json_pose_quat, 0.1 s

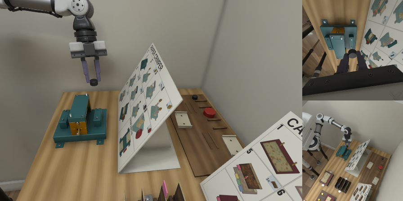R 539 188 184, 2 -35 -94, 100 4 0, 25. Base. Camera 501 -381 480, 35 75 -57, 92 -38 7
{"arm": {"position": [0.539, 0.188, 0.184], "rotation": [0.130, 0.683, 0.708, -0.124], "gripper": 0.025}, "base": [0.000, 0.000, 0.000]}

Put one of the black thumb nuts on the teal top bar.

{"arm": {"position": [0.513, 0.210, 0.153], "rotation": [0.128, 0.677, 0.714, -0.123], "gripper": 0.014}}
